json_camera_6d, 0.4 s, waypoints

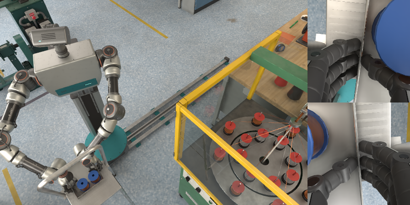R -540 555 1477, 11 77 62, -78 45 -43, 1, tips 0 -10 144, 23 9 147, 0 8 147, -23 7 146. L -387 451 1546, 26 66 70, -74 60 -29, 1, tips 0 11 144, 23 -6 147, 0 -7 147, -23 -7 146. Base. Camera 2277, -5 -61 -79
{"right": {"position": [-0.540, 0.555, 1.477], "rotation": [0.612, 0.444, -0.655, -0.784, 0.450, -0.427], "gripper": 0.001, "thumb": [0.000, -0.010, 0.144], "index": [0.023, 0.009, 0.147], "middle": [0.000, 0.008, 0.147], "ring": [-0.023, 0.007, 0.146]}, "left": {"position": [-0.387, 0.451, 1.546], "rotation": [0.615, 0.445, -0.651, -0.743, 0.603, -0.291], "gripper": 0.001, "thumb": [0.000, 0.011, 0.144], "index": [0.023, -0.006, 0.147], "middle": [0.000, -0.007, 0.147], "ring": [-0.023, -0.007, 0.146]}, "base": [0.000, 0.000, 0.000]}

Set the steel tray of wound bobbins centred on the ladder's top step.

{"right": {"position": [-0.540, 0.558, 1.479], "rotation": [0.612, 0.446, -0.653, -0.784, 0.450, -0.427], "gripper": 0.021, "thumb": [0.000, -0.023, 0.145], "index": [0.023, 0.017, 0.147], "middle": [0.000, 0.016, 0.147], "ring": [-0.023, 0.020, 0.147]}, "left": {"position": [-0.386, 0.453, 1.548], "rotation": [0.615, 0.445, -0.651, -0.743, 0.604, -0.289], "gripper": 0.021, "thumb": [0.000, 0.024, 0.145], "index": [0.023, -0.016, 0.147], "middle": [0.000, -0.016, 0.147], "ring": [-0.023, -0.021, 0.146]}, "base": [0.000, 0.000, 0.000]}
